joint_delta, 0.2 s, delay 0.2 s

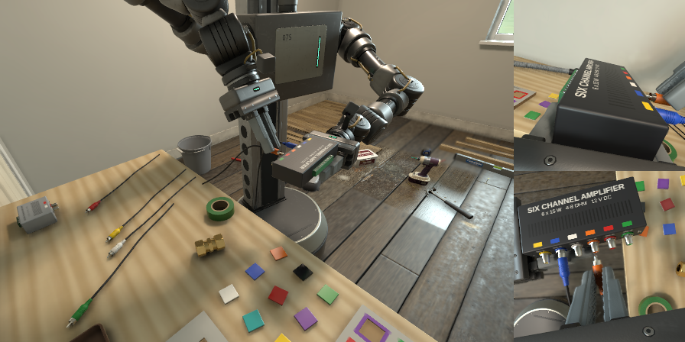R joints -23 127 22 130 -40 1 -46, 488 -365 161, 47 17 -87, 34 -94 0, 10. L joints 67 -9 -90 73 8 -10 -112, 555 -325 128, 34 -94 0, -94 -34 1, 60. Torso joints 606. Camera 867 -621 389, -73 43 -53, 52 85 -3

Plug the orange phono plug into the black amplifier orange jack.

R497503502495501503499490 L500500500500501500500490
